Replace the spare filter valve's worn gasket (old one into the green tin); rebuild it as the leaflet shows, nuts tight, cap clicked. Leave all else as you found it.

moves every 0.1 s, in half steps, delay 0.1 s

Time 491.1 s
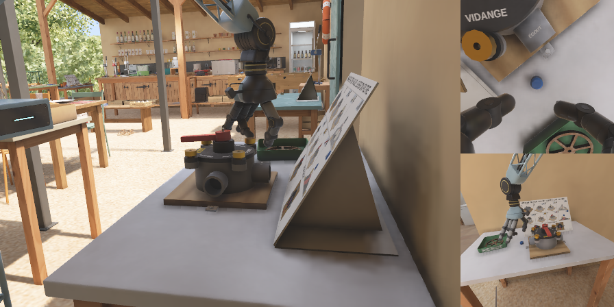C513 R518552500500600500442500581048t500460665i530622660m500531660r470625657e438417446

R502546504498476499500t500504500m500497499r500499501
R501542503501478498500t500501504i500499500m500490496r500495504
R500528500501486498500t500496501i500503497m500501500r500500499
R501510498t500500497m500503501r500501499
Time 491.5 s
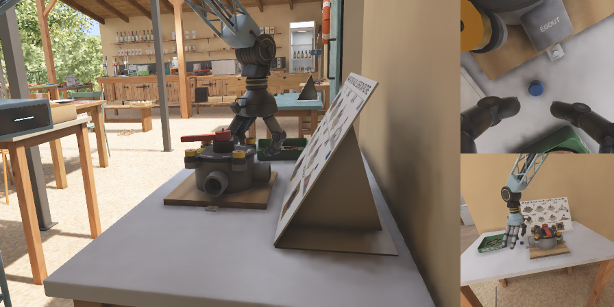C513 R519561500500600500429500571036t500466661i530620662m500525658r470622659e442423446

Rt500502497m500505502
Rt500503498r500502499
R498500499
R497508498t500502499i500503497
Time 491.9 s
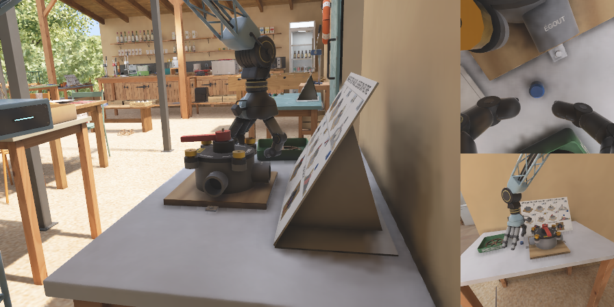C513 R519562500500600500429500570039t500466658i530621660m500529660r470625657e442424446

R496528495t500502500
R497542494t500501500
R499544495i500503497
R501534498
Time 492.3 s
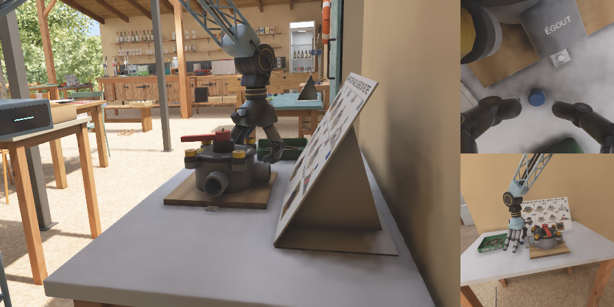C513 R518567500500600500429500570038t500468658i530620661m500529660r470625657e443426446

R500528500i500503497
R500518500i500503497
Ri500503497
R500502500500500500500i500504496
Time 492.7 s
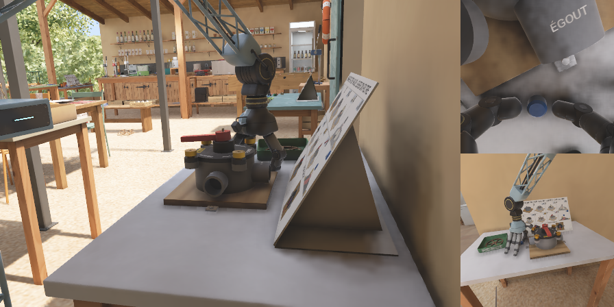C513 R518572499500600500429500570038t500468658i530619662m500529660r470625657e445430447

Ri500505495
Ri500506495
Rt500502500i500507493m500498500
Rt500506500i500506495m500495500
